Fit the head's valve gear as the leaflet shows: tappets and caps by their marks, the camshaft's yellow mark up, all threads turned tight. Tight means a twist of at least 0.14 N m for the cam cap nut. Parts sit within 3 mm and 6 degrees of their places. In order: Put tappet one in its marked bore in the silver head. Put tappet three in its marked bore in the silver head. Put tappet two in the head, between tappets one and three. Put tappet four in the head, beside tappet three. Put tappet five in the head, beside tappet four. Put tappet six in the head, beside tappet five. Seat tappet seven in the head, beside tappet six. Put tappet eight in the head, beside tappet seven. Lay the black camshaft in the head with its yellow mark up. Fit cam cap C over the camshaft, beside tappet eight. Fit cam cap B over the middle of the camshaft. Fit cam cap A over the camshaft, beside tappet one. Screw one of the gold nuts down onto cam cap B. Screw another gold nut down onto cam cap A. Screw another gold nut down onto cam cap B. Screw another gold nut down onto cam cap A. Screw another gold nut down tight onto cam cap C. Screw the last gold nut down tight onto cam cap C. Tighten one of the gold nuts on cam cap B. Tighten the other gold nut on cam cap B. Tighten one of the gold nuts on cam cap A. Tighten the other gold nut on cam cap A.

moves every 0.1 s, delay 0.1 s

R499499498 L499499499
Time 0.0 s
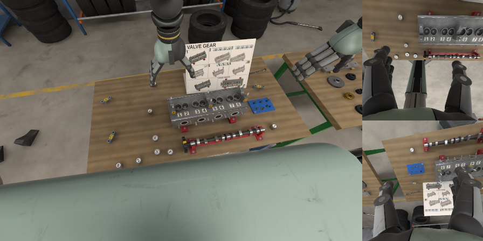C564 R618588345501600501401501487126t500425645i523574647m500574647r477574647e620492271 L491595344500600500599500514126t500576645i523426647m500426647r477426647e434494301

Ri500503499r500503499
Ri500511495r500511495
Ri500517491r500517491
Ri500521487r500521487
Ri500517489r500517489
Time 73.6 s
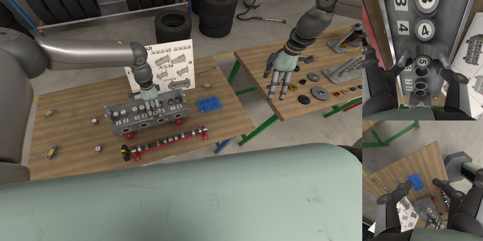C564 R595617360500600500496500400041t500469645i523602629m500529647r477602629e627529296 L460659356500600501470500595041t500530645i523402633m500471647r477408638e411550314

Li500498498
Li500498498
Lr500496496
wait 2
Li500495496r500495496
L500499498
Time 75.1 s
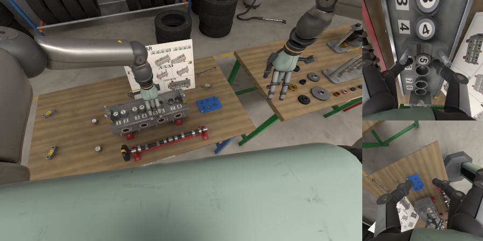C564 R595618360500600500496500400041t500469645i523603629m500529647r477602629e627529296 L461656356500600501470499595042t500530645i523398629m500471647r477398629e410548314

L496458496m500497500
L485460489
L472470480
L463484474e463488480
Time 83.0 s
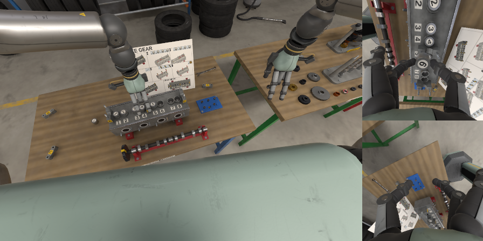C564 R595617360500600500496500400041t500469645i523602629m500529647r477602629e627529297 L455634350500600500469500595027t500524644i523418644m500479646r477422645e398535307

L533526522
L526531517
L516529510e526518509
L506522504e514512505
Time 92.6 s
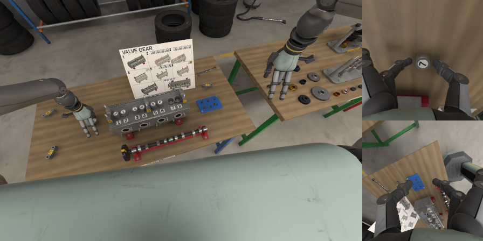C564 R595617360500600500496500400041t500469645i523603629m500529647r477602629e628529297 L367688344500600500469500595041t500530645i523398629m500471646r477398629e377566288

Lt500494499i500503503m500508498r500503502
L500499499t500499500i500499500m500501500r500499500
Lt500500501m500504500
Lt500497499i500500499m500504499r500499499
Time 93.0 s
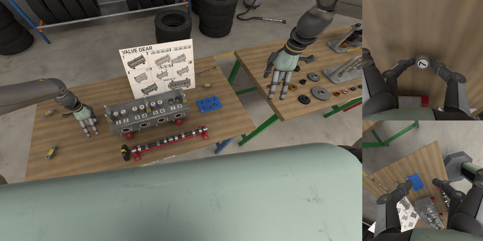C564 R595617360500600500496500400041t500469645i523602629m500529647r477602629e628529297 L367688344500600500469500595030t500525645i523398630m500477646r477399631e377566288

Lt500493498i500503502m500510497r500505504
Lt500488496i500506505m500514495r500506505
Li500506505r500506505
Lt500489497i500505504m500515496r500506505
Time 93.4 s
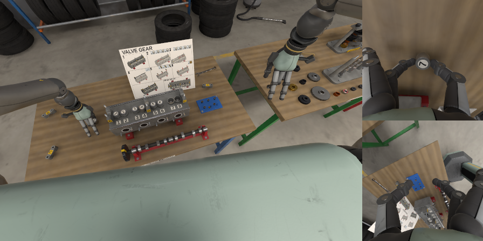C564 R595617360500600500496500400041t500469645i523603629m500529647r477602629e628529297 L367688344500600500469500595028t500524645i523404635m500479646r477401632e377566288

Li500504503m500515495r500507505
Lr500507504
L500497499i500503502r500507504
L501488499r500507504
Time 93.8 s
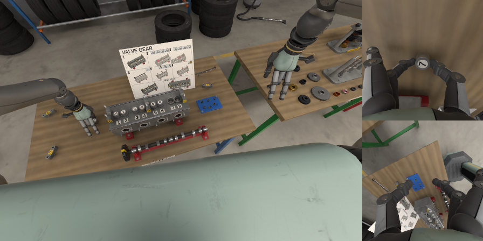C564 R595617360500600500496500400041t500469645i523602629m500529647r477602629e628529297 L367688344500600500469500595027t500523644i523409639m500478646r477409638e377566288

L503477500r500507504
L510466501
L517458501i500501501r500506503
L522453502r500505503
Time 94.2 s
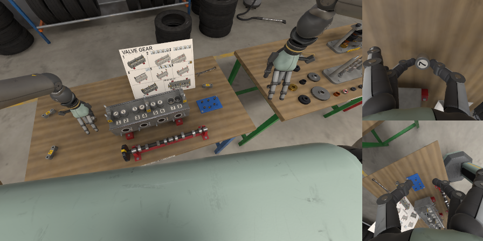C564 R595617360500600500496500400041t500469645i523603629m500529647r477602629e628529296 L369680345500600500469500595027t500523645i523411640m500478646r477417642e374560286

L523453503
L524453503
L525453503
L525454503
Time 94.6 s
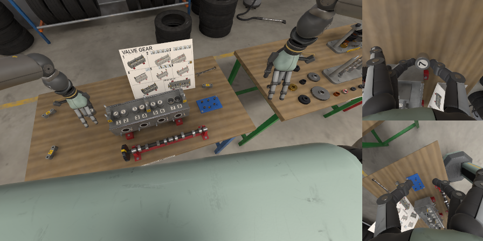C564 R595617360500600500496500400041t500469645i523603629m500529647r477602629e628529297 L379659347500600501469499595027t500523645i523413641m500478646r477421645e370549283

L526454503
L531458504
L536466505
L544478507
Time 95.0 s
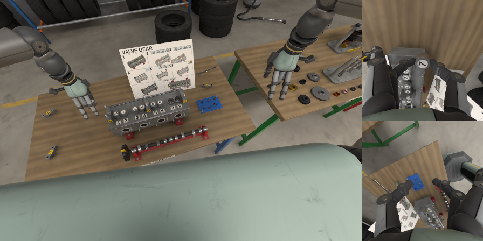C564 R595617360500600500496500400041t500469645i523602629m500529647r477602629e628529297 L391640349500600501469499595027t500523645i523413641m500478646r477422645e370540283

L549488507e521493524
L551496507e526490527
L552497507e528490527
L551498507e530495527
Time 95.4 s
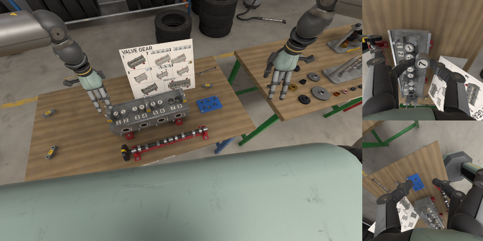C564 R595617360500600500496500400041t500469645i523602629m500529647r477602629e628529297 L411634352500600500469500595027t500523645i523413641m500478646r477422645e378536292

L551499507e532500527
L551499506e532503525
L551499507500500499500e534503524
L551501507
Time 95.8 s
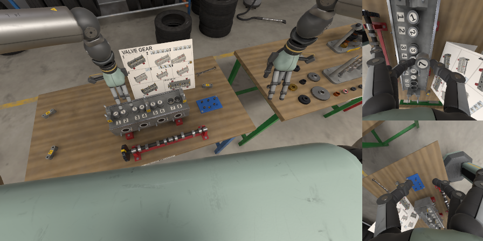C564 R595617360500600500496500400041t500469645i523603629m500529647r477602629e628529296 L433634356500600500469500595027t500523645i523413641m500478646r477422645e391535302

L551504507
L549508507
L549511507
L548515506
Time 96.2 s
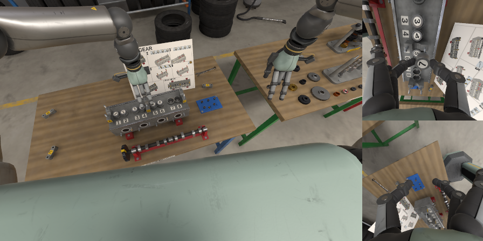C564 R595617360500600500496500400041t500469645i523603629m500529647r477602629e627529296 L456636360500600500469500595027t500523645i523413641m500478646r477422645e407538312

L546518506
L543519506
L538519505
L525519502
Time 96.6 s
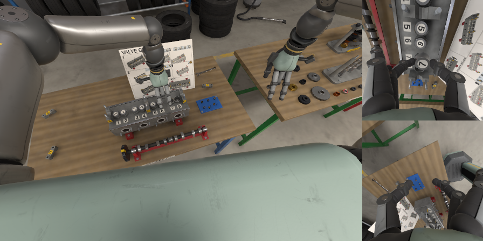C564 R595617360500600500496500400041t500469645i523603629m500529647r477602629e627529296 L476644363500600499469501595027t500523645i523413641m500478646r477422645e425544318

L512517500
L502510499
hold
hold
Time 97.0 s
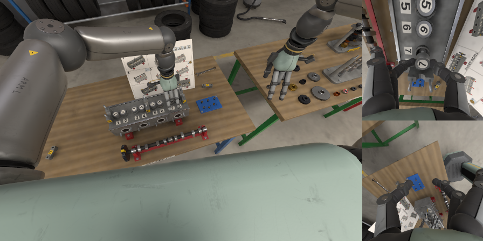C564 R595617360500600500496500400041t500469645i523602629m500529647r477602629e627529296 L483651364500600500469500595027t500523645i523413641m500478646r477422645e433549319

hold
L500499499
L500501498
L500503497
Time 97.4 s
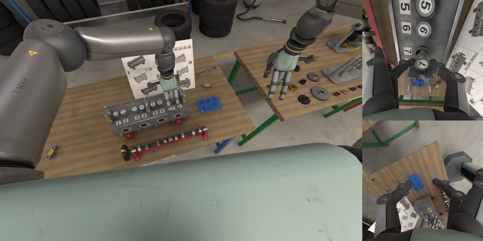C564 R595617360500600500496500400041t500469645i523603629m500529647r477602629e627529296 L484651364500600500469500595027t500523645i523413641m500478646r477422645e433549319

L499504497
L499504498
L499504498
L500504498
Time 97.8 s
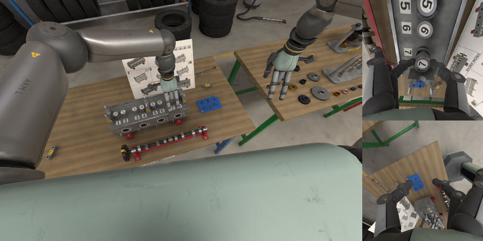C564 R595617360500600500496500400041t500469645i523603629m500529647r477602629e627529296 L484653364500600500469500595027t500523645i523413641m500478646r477422645e433551319

L500503499
L499503499
L499504498
L499504498
